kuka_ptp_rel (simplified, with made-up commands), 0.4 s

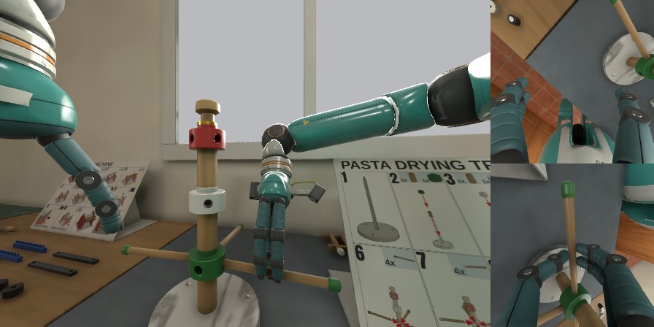R joints 83 73 -79 103 -56 78 88, 376 -202 102, -34 37 -87, -59 63 50, 7, tips 0 -12 146, 12 12 147, -12 12 147. L joints 100 47 -71 102 -78 93 -13, 418 64 192, 0 0 -100, 0 -100 0, 126, tips 0 75 145, 12 -74 147, -12 -74 147. Torso joints 485. Base. Head -31 0. Camera 186 -46 255, 86 -51 0, -51 -86 0

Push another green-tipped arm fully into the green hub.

R: PTP_REL {A1 0.03, A2 -1.35, A3 0.25, A4 -1.39, A5 0.02, A6 0.10, A7 -0.93}
R: GRIP(0.0)
L: PTP_REL {A1 -0.03, A2 0.01, A3 -0.01, A4 -0.07, A5 -0.01, A6 0.00, A7 -0.08}
